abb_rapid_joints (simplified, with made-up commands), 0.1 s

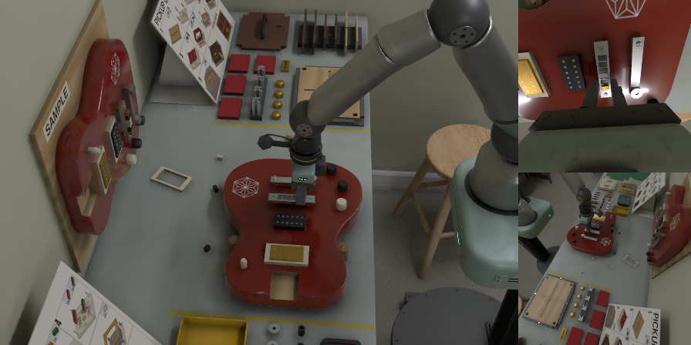R joints -26 28 -23 118 18 35 -9, 487 46 89, 4 0 -100, -1 -100 0, 23. Torso joints 507. Base. Camera 461 1102 1207, 8 -70 -70, -100 -9 -2
MoveAbsJ [-25.8,27.6,-23.4,118.4,17.9,35.0,-9.3], v10, fine, tool0;
g_MoveTo 22.9;
Set_torso [506.6];
Set_base [0.0,0.0,0.0];

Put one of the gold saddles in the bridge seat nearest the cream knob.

g_MoveTo 27.8;
Set_base [0.0,-0.2,0.0];
